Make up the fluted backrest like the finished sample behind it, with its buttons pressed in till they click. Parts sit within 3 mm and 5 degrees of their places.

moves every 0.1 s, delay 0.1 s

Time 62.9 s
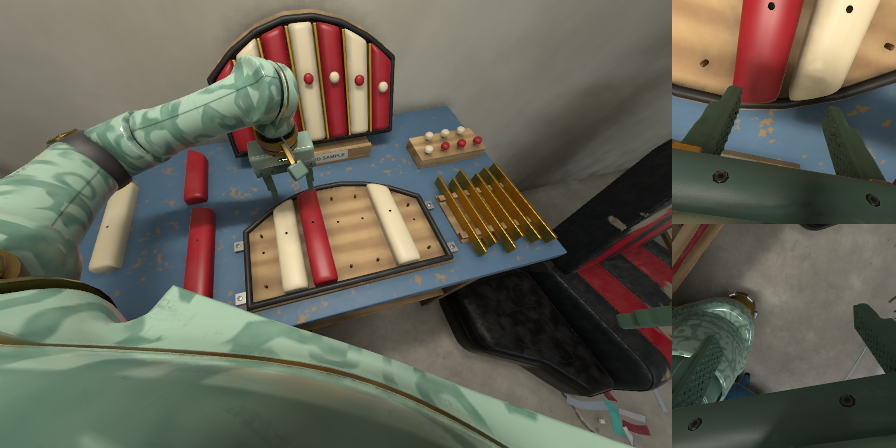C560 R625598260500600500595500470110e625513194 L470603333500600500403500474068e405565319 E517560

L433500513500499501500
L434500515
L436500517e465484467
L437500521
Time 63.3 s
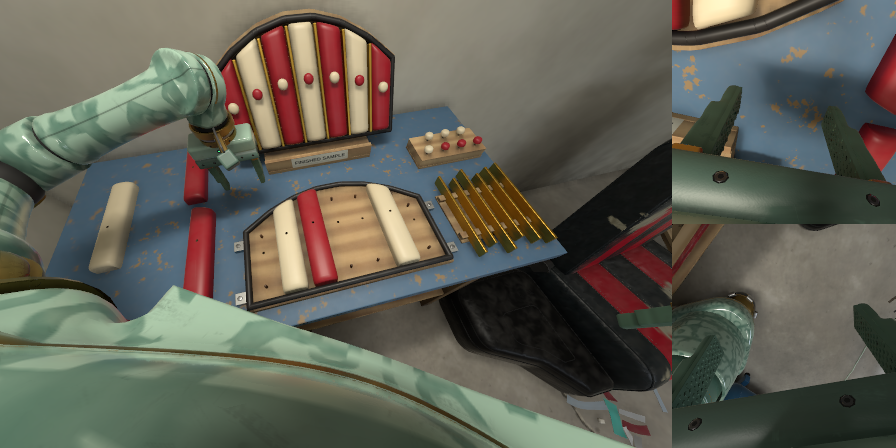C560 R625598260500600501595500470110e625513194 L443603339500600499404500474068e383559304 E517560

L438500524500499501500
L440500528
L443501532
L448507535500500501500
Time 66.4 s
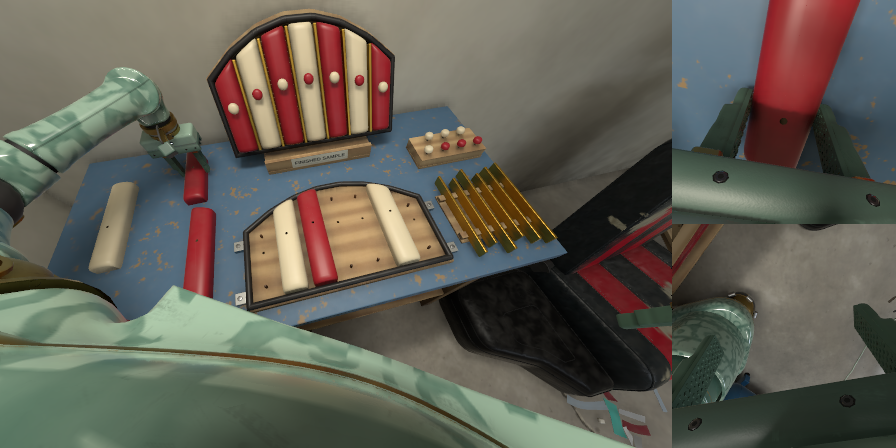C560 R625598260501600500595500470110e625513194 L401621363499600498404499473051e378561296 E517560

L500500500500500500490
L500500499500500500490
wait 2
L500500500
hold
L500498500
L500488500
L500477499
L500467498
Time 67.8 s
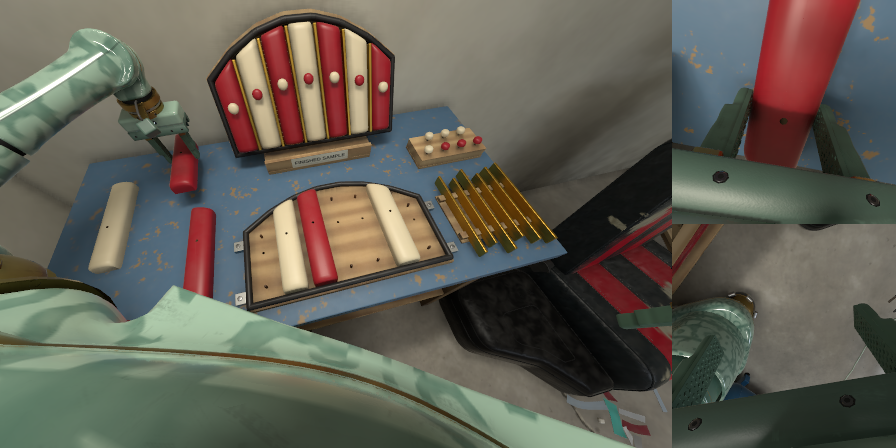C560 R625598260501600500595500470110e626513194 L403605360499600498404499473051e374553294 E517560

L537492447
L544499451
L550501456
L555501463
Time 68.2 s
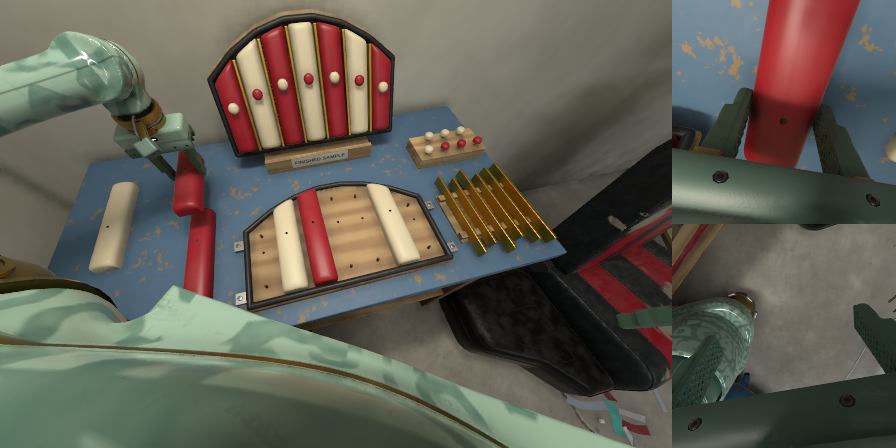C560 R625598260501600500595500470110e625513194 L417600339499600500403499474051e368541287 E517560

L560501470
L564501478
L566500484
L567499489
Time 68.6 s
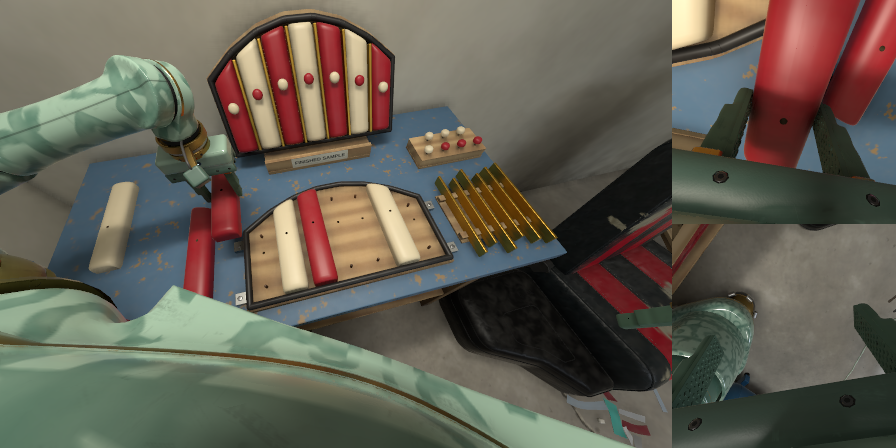C560 R625598260501600500595500470110e626513194 L442600326499600499403499474051e377555297 E517560

L567499492
L567500494500501500500
L566500496
L566499498e564507527
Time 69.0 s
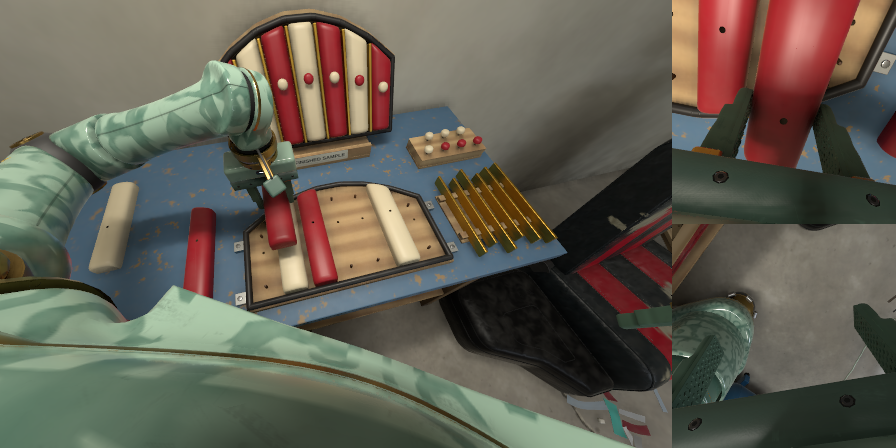C560 R625598260501600500595499470110e625513194 L466600323499600499403498475051e401563317 E517560

L566499500
L567500501
L566500502
L567500502e565504500
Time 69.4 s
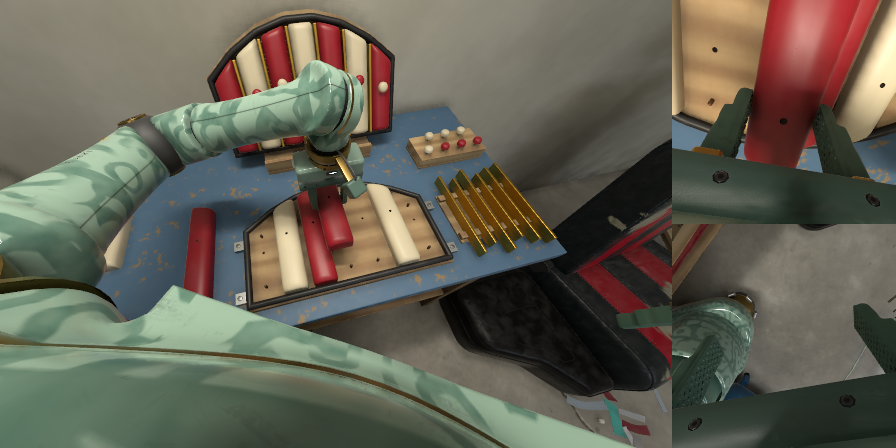C560 R625598260501600500595499470110e626513194 L494600322498600500403498476051e429564327 E517560

L566500502e564506494
L566502502500500498500e563505488
L564504503e562505482
L558513503500500499500
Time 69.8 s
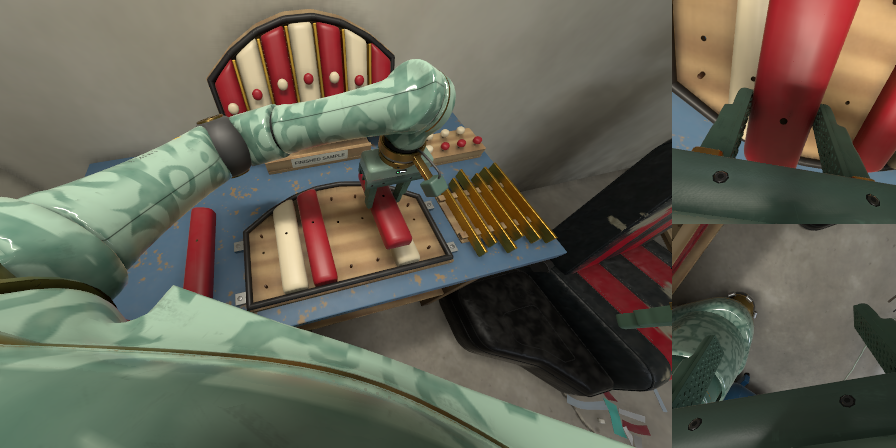C560 R625598260501600500595500470110e625513194 L526601324498600500403498476051e457564325 E517560

L547524502
L528529502
L509527501
L499517501
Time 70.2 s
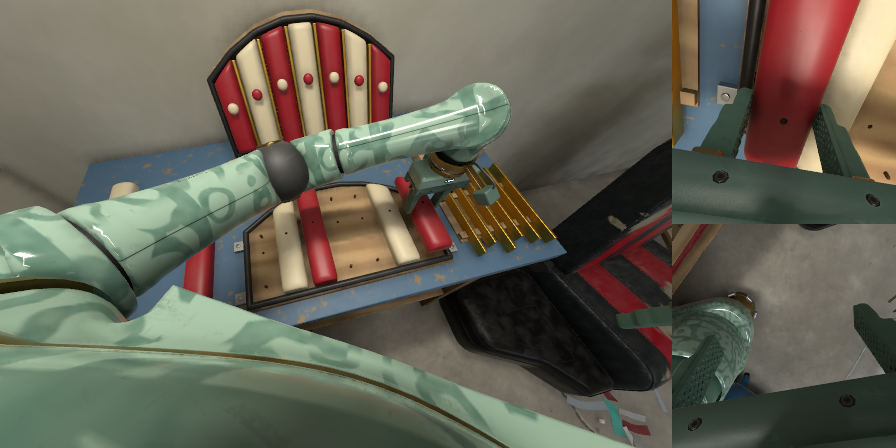C560 R625598260501600500595500470110e625513194 L545607324497600500403497476051e477568315 E517560

L498507500499500499500
hold
hold
hold
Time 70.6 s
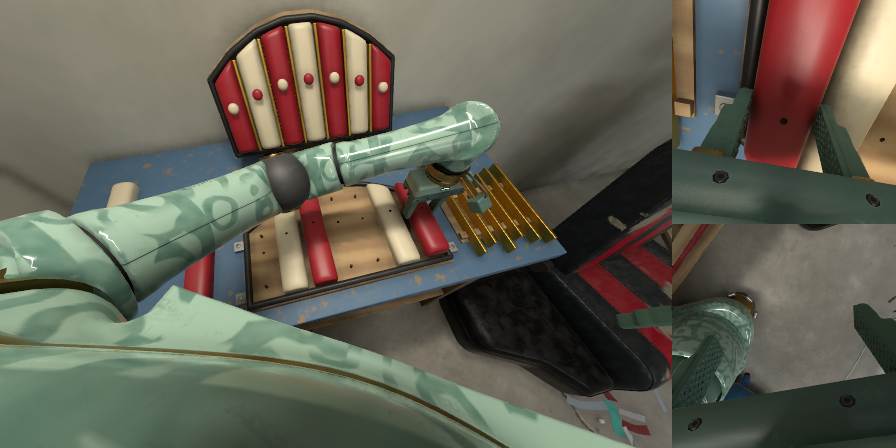C560 R625598260501600500595500470110e625513194 L546613324499600500403499477051e477571314 E517560

hold
L499500500
L498500500
hold
L499499500
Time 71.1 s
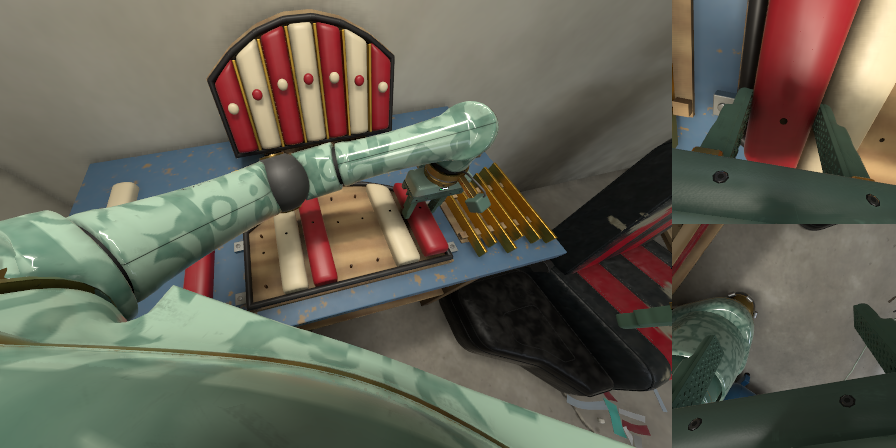C560 R625598260500600500595500470110e625513194 L545613325499600500403499476051e476571314 E517560

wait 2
L501500499
L501501499
L501503499
L500504499
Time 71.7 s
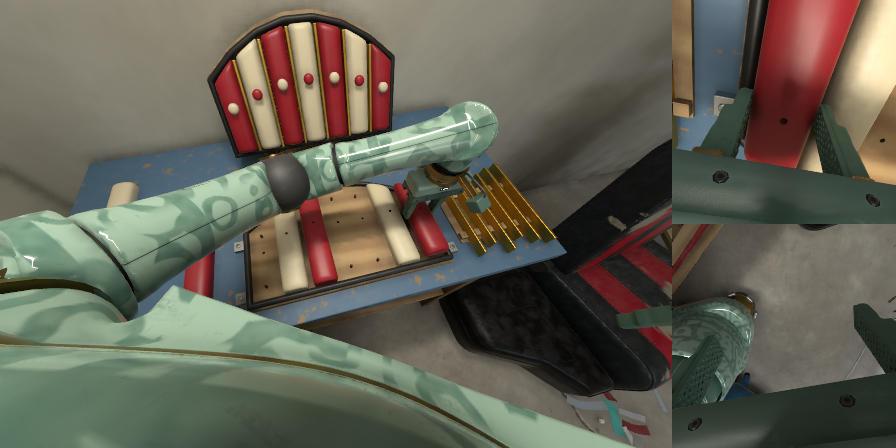C560 R625598260500600500595500470110e625513194 L546613325499600500403499476051e476572314 E517560

L500505500
L500505500
L500504500500500499505
hold
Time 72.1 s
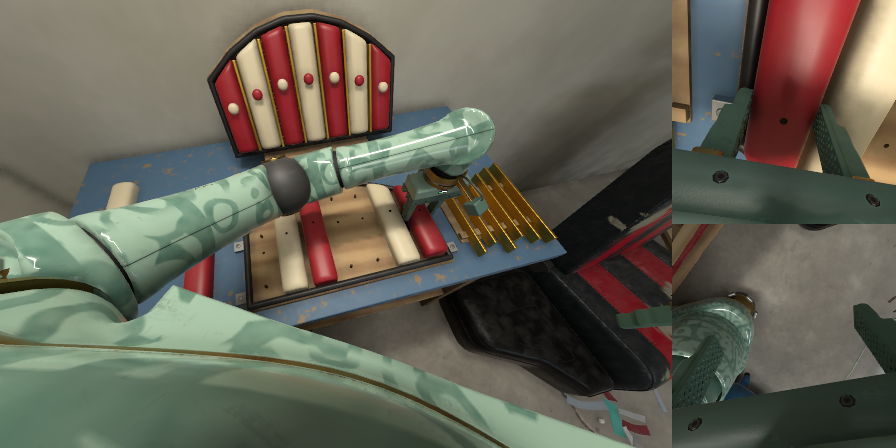C560 R625598260500600500595500470110e625513194 L546615324499600499403499476051e476573313 E517560

L500501500500500500510
L500500500500500500500
L498499499
hold
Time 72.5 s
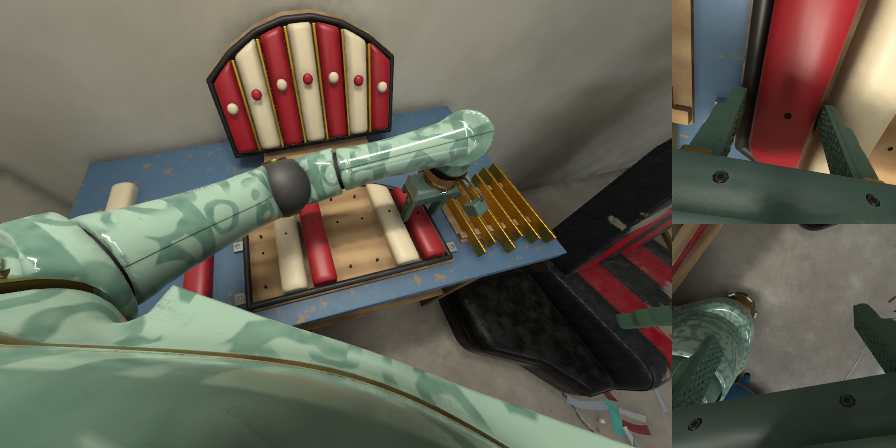C560 R625598260500600500595500470110e625513194 L546616325499600500403499476061e476573313 E517560

hold
L498499499500500500492
hold
hold
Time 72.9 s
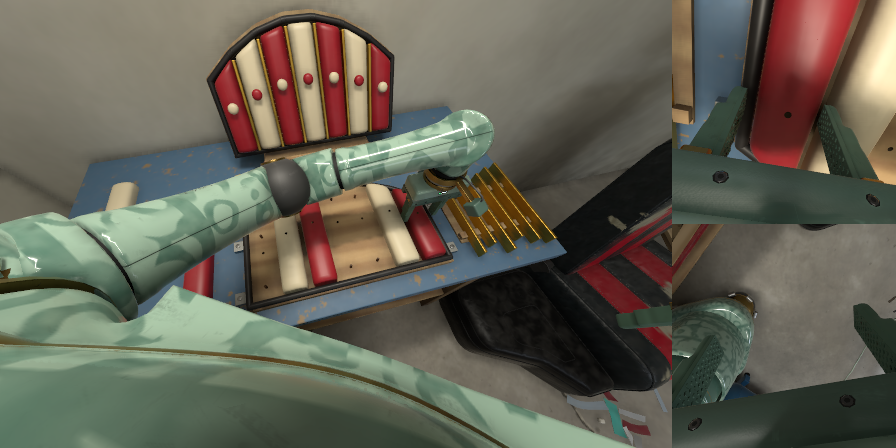C560 R625598260500600500595500470110e625513194 L546616324500600500403500476054e476573313 E517560

L500492500
L500482500
L500471500
L500466500
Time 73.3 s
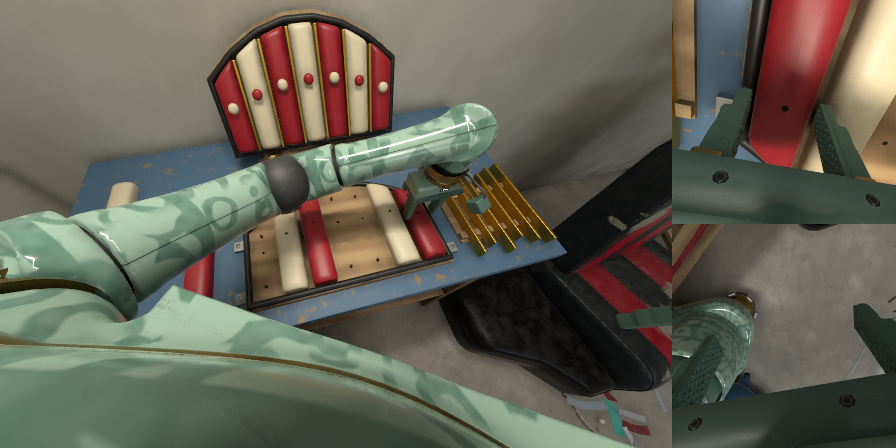C560 R625598260500600500595500470110e625513194 L546612324500600500403500476053e476571314 E517560

L500470500
L499479500
L499488500
hold
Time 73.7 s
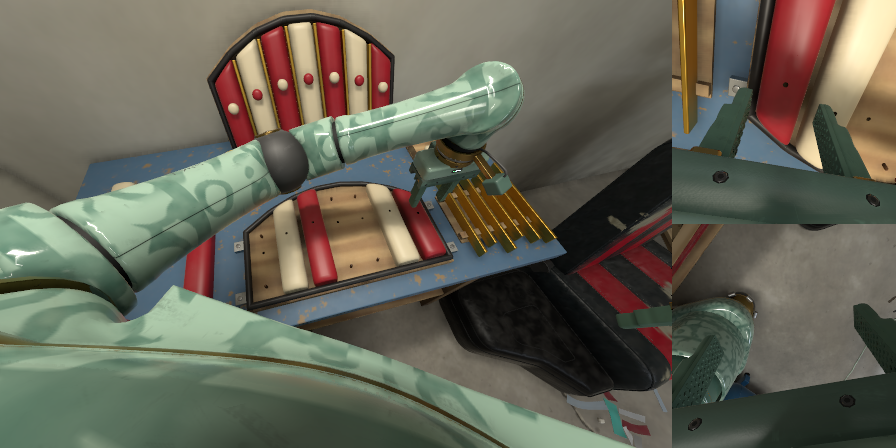C560 R625598260500600500595500470110e625513194 L546600325500600500403500476053e477563318 E517560

hold
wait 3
L501499499
hold
hold
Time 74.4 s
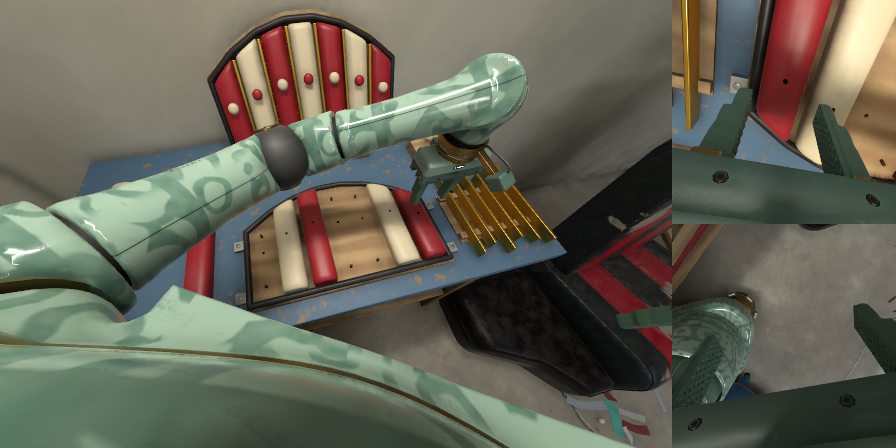C560 R625598260500600500595500470110e625513194 L546599325500600500403500476053e477562318 E517560

hold
B500499503
B501497513
B503494527
B505491542
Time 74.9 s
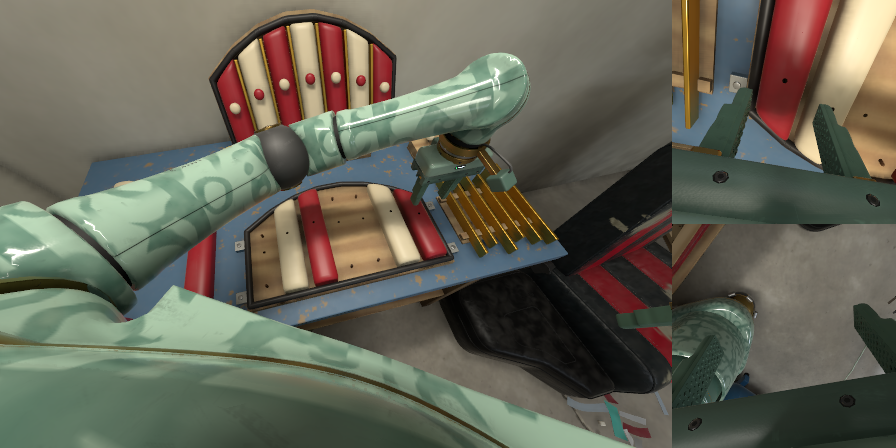C560 R625598260500600501595500470110e626513194 L546599325500600500403500476053e477562318 E517560

B506488554
B506486563
B507484570
B508483574
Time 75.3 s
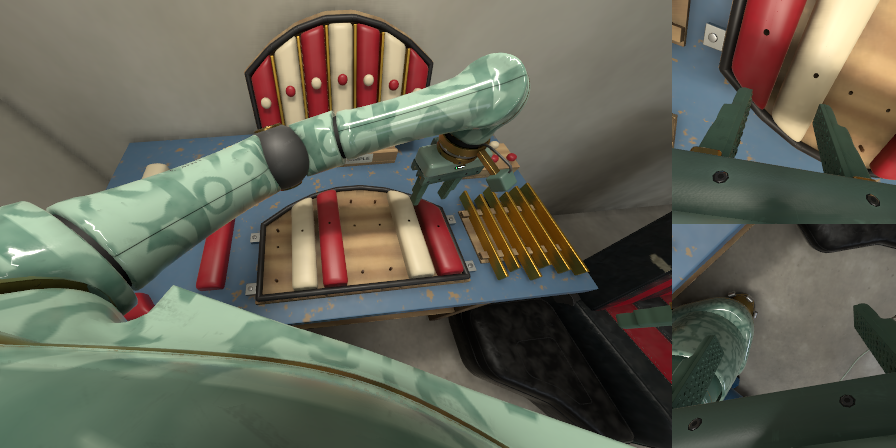C560 R625598260500600500595500470110e625513194 L546599325500600500403500476053e477562318 E517560

B509483575
B508484573
B508485568
B507487560
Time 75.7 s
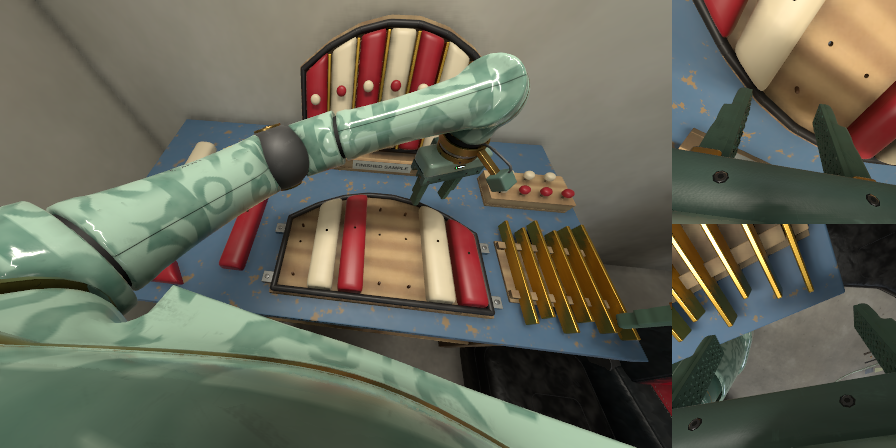C560 R625598260500600500595500470110e625513194 L546599325500600500403500476053e477562318 E517560

B505489549
B503492536
B502495522
hold
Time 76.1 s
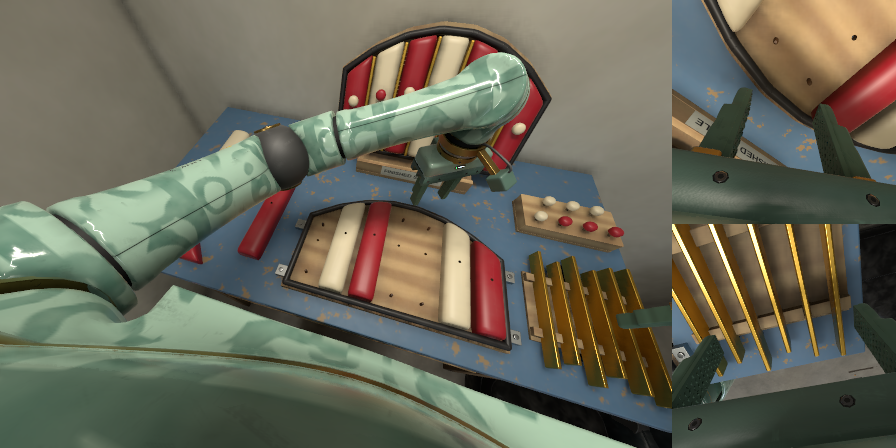C560 R625598260500600500595500470110e625513194 L546599325500600500403500476053e477562318 E517560

hold
hold
hold
hold
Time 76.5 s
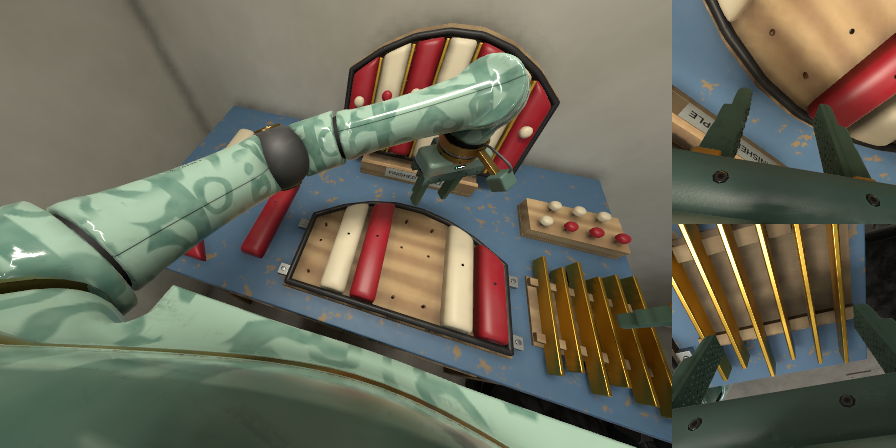C560 R625598260500600500595500470110e625513194 L546599325500600500403500476053e477562318 E517560

hold
E489504
E467513
E447521
E442523
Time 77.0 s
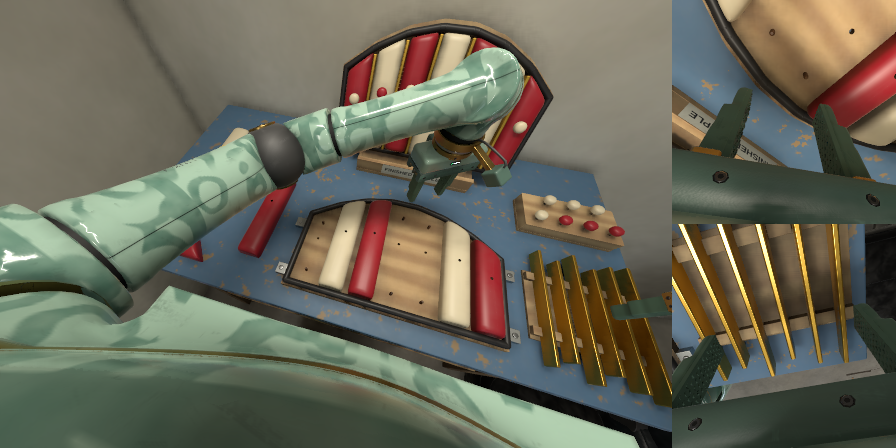C560 R624598263500600500596500472110e626513197 L545599326500600500403500474053e475562318 E516561

E458517
hold
hold
hold
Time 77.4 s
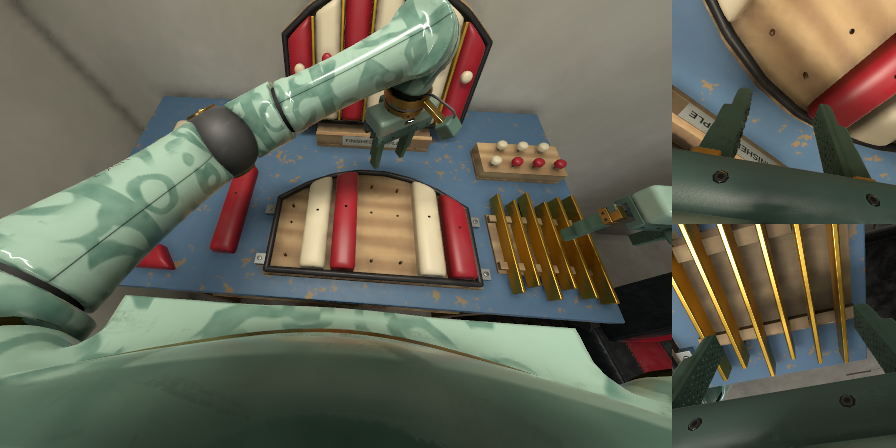C565 R616597290500600501600500492110e632512226 L525598335500600500411500455053e459561312 E504565

hold
hold
hold
L489500501500501500515
L476500502500503500500
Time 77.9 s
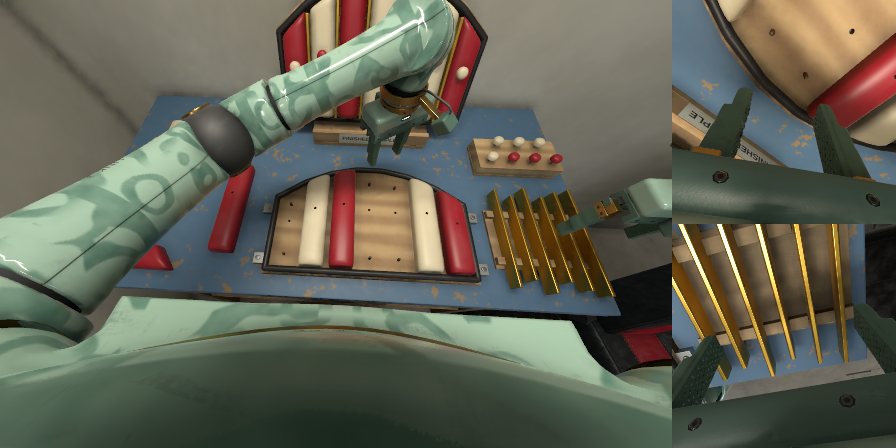C566 R615597292500600501600500494110e632512229 L523598335500600500412500453053e458561312 E503566

L460500504500504500500
L449500505500506500500
L441501505500507500500
L438501506499507500500
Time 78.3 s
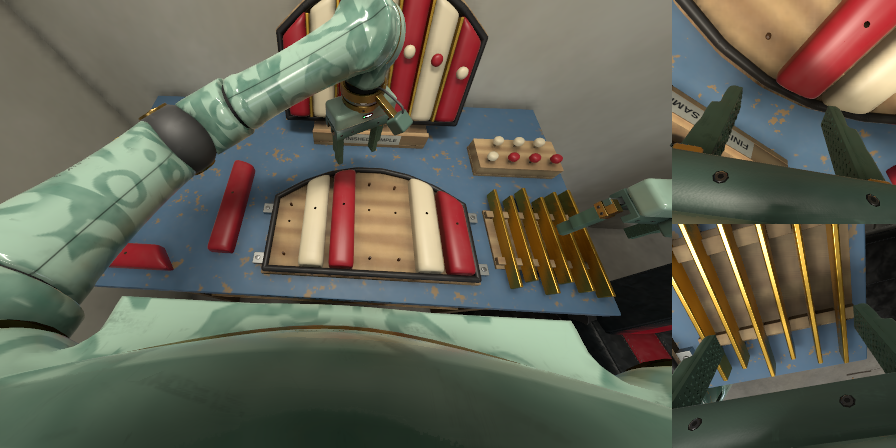C566 R615597292500600501600500494110e632512228 L505598337500600500408500460068e443563314 E503566

L436501506499507501500
L437501506500507501500
L436501506500507501500
L436502506499507501500
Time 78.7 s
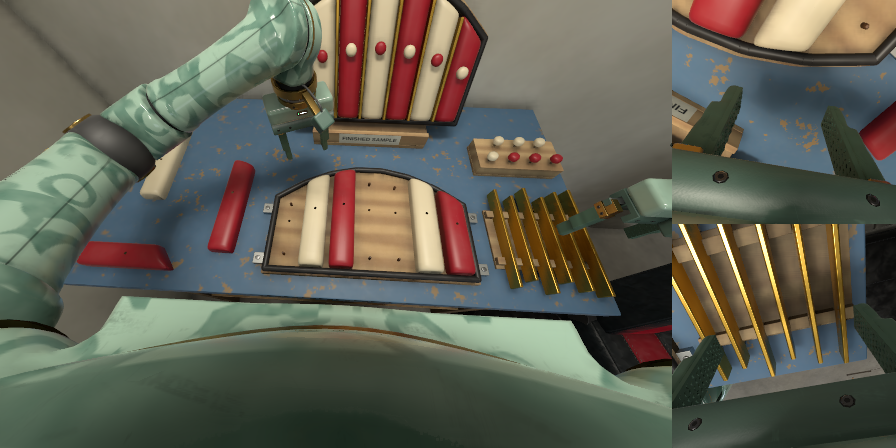C566 R615597292500600501600500494110e632512228 L479599340500600500405500469068e419564311 E503566

L436501506499507500500
L437501505499507500500
L437501505500507501500
L436501506500507501500
